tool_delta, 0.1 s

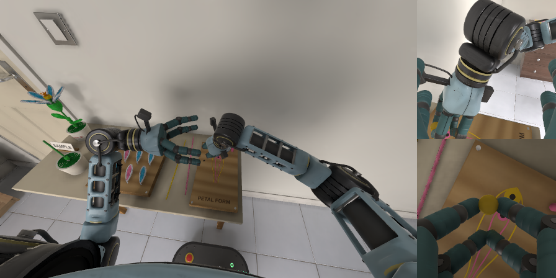R 23 458 341, -14 91 38, 94 0 34, 11, tips 19 -12 130, 19 15 131, -19 4 130, -19 -5 130. L -38 288 256, 99 7 10, 10 -5 -99, 112, tips 19 66 131, 19 -66 131, -19 -66 131, -19 66 131. Base. Head 7 48. Camera 522, 0 75 66, 100 0 0

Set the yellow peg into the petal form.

R505534511500500500489t500522487i500465479m500469477r500531477 L500500500500500500500 E500500
